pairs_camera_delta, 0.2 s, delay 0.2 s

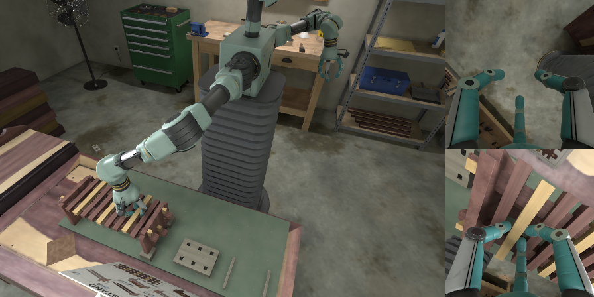R -331 239 937, 10 75 65, -93 -17 33, 25, tips 0 -25 147, 13 11 143, -14 12 144. L 541 -367 1244, 19 82 54, -49 56 -67, 59, tips 0 37 146, 33 -19 147, -33 -19 147. Base. Camera 969, 3 -74 -67

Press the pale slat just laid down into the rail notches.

R: position x=+0 y=-15 z=-9 rotation rx=-0.9 ry=-0.3 rz=+0.3 grip=+7 thumb thumb_x=+0 thumb_y=-3 thumb_z=-1 index index_x=+6 index_y=+3 index_z=+1 middle middle_x=-4 middle_y=+2 middle_z=+0 | L: position x=+0 y=+0 z=+0 rotation rx=+0.0 ry=+0.1 rz=-0.1 grip=+1 thumb thumb_x=+0 thumb_y=+0 thumb_z=+0 index index_x=+0 index_y=+0 index_z=+0 middle middle_x=+0 middle_y=+0 middle_z=+0 | base forward=+0 left=+0 turn_left=+0.0
